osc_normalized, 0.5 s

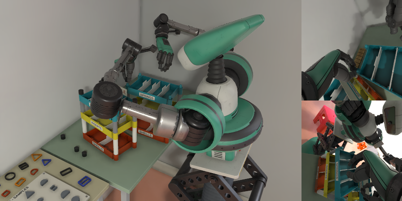R 368 -197 315, 13 29 -95, -83 55 5, 16, tips 15 31 124, 24 63 126, 6 62 126, -10 41 66, -22 39 60. L 479 -67 288, 0 0 -100, -76 65 0, 13, tips 14 -32 124, 24 -60 126, 6 -62 125, -10 -43 56, -22 -42 51. Base. Camera -197 1023 978, 38 -75 -53, -88 -47 3

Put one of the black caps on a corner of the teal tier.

[0.000, 0.000, 0.000, 0.000, 0.000, 0.000, 0.66, 0.000, 0.000, 0.000, 0.000, 0.000, 0.000, 0.000, 0.000, 0.000, 0.000, 0.000, 0.000, 0.000, 0.000, 0.000, -0.005, 0.005, -0.137, 0.006, 0.013, 0.000, 1.00, 0.000, 0.000, 0.000, 0.000, 0.000, 0.000, 0.000, 0.000, 0.000, 0.000, 0.000, 0.000, 0.000, 0.000, 0.000, 0.000, 0.000, 0.000]
